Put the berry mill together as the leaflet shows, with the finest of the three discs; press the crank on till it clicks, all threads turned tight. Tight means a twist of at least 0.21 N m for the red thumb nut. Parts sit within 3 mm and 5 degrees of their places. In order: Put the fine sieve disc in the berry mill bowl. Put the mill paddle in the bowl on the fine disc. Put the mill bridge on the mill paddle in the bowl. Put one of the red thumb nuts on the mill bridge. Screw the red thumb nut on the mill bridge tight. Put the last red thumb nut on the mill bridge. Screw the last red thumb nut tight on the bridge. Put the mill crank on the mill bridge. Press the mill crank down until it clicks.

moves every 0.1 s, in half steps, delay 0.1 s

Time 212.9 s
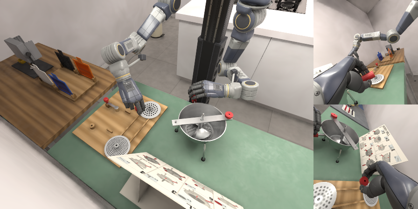C550 R480636362500600500552500414023t515529624i524566626m507566625r490542556l478542551e470614455 L540645391429566524570570512018t516469624i522437625m504437625r488438622l473440609e599657450

R591462462500480500500
R591462462498480499500
R589466463498480499500
R585472465499482502500
R576484469499486502500
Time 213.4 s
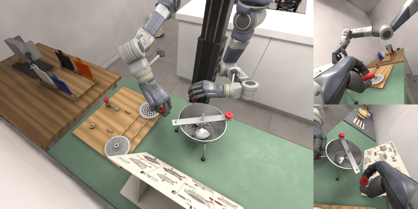C550 R505626351500600500567500426023t515529624i524566626m507566625r490542556l478542551e482603441 L540645391429566524570570512018t516469624i522437625m504437625r488438622l473440609e599657450

R562496475498488499500
R542512486498490499500
R517526496
R501532503
R498528503
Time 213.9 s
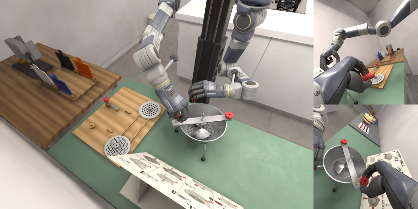C550 R517629346500600500573500432023t515529624i524566626m507566625r490542556l478542551e492597435 L541645391429566524570570512018t516469624i522437625m504437625r488438622l473440609e599657450

R498518503
hold
hold
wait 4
R499500506
hold
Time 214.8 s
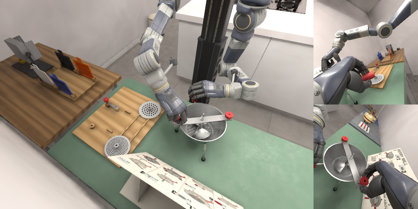C550 R516632346500600500573500432023t515529624i524566626m507566625r490542556l478542551e492600436 L540645391429566524570570512018t516469624i522437625m504437625r488438622l473440609e599657450

R498498503
hold
hold
hold
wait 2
R501500506e494496499
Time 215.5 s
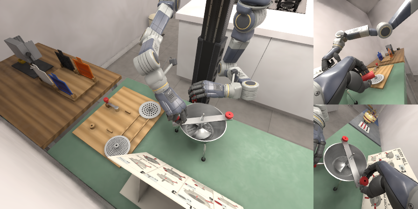C550 R516632346500600500573500432023t515529624i524566626m507566625r490542556l478542551e492600436 L540645391429566524570570512018t516469624i522437625m504437625r488438622l473440609e599657450

R505502508
R503504507
R504506505
R502504504
R501502503
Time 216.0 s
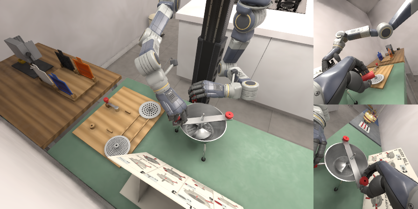C550 R517634347500600500573500432023t515529624i524566626m507566625r490542556l478542551e491601437 L540645391429566524570570512018t516469624i522437625m504437625r488438622l473440609e599657450

R501502503t501508498i500495498r500501500
R501502503
R501502503
R500504504
R500506504
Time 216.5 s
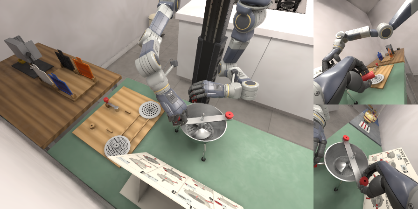C550 R517635346500600500573500432023t516528624i524566625m507566625r490543556l478542550e491602437 L540645391429566524570570512018t516469624i522437625m504437625r488438622l473440609e599657450

R498508503
R501508503
R501508503
R500506504
R500502504
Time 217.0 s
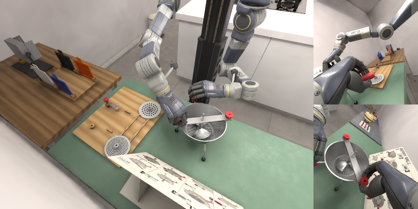C550 R517637346500600500573500432023t516528624i524566625m507566625r490543556l478542550e491603437 L540645391429566524570570512018t516469624i522437625m504437625r488438622l473440609e599657450

hold
hold
R502498504502538501500e497532512
R501498503502578501500e503566525 Li499506498r500504499l499501499
R500498504498596499500
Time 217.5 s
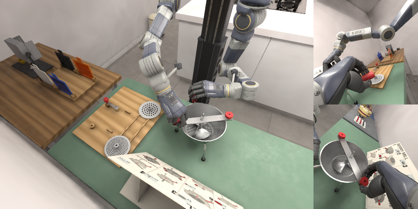C550 R517637347499600501559501419023t515528624i524565625m507566625r490543556l478542550e490606438 L540645391429566524570570512018t516470624i522437625m504437625r488438622l473440609e599657450

R500498504498600499500t503511497m499494498
R501498503500602500500t503512497
R501498503500602500500i499495499m499493498
R501498503500602500500t502512497
R500498500500602500500
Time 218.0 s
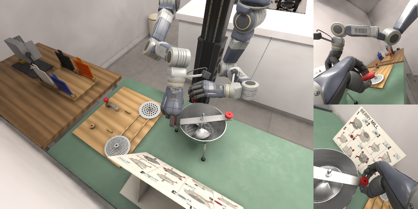C550 R517637347501600500469501405022t516529624i524566625m506566625r490543556l478542550e495615440 L540645391429566524570570512018t516469624i521437625m504437625r487439623l472439609e599657450

R500498500499594502500m500494498
R501496503501582503500
R500496504501554503500
hold
R498496503500504500500
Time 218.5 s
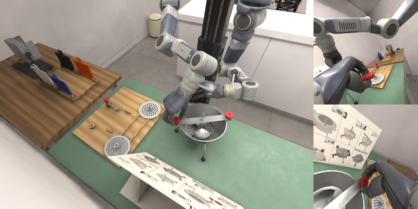C550 R517637347500600500416500446022t516528624i524565625m506565625r490543556l478542550e511605433 L541645391429566524570570512018t516469624i521437625m504437625r487439623l472439609e599657449

hold
hold
R499498502500494500500t501511497i499496499m500495498
R501498503500482500500t500504499i500498499m500498499
R500498504500450500500t500499500i500501500m500501500
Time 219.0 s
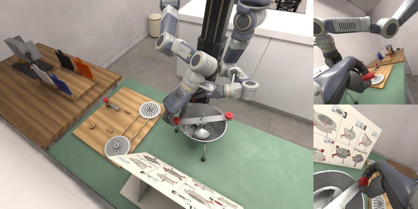C550 R517637346500600500417500444022t516528624i524565625m506565625r490543556l478542550e511605433 L540645391429566524570570512018t516469624i521437625m504437625r487439623l472439609e599657450

R498498503500418500500t500498500i500502500m500502500e430546530
R498498503498404499500t499497500i500503500m500503500
R500500504500402500500t499497500i500503500m500503500
R500500504500402500500i500501500
R501498503501402498500r500499502l500499501
